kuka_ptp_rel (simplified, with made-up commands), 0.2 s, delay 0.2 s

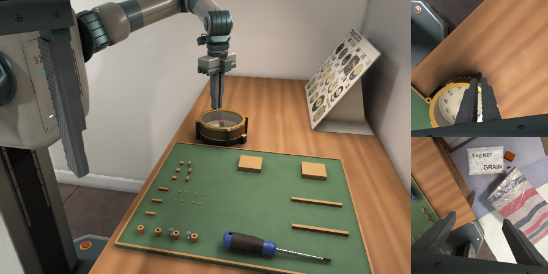R joints 150 71 -116 105 -63 115 -109, 427 -486 347, 0 0 -100, -58 -81 0, 92. L joints 113 64 -113 131 -84 82 -149, 448 327 80, -1 0 -100, 54 84 0, 8. Torso joints 618. Base. Camera 626 -665 508, -19 86 -48, 98 21 0

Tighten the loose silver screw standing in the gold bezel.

L: GRIP(0.0)
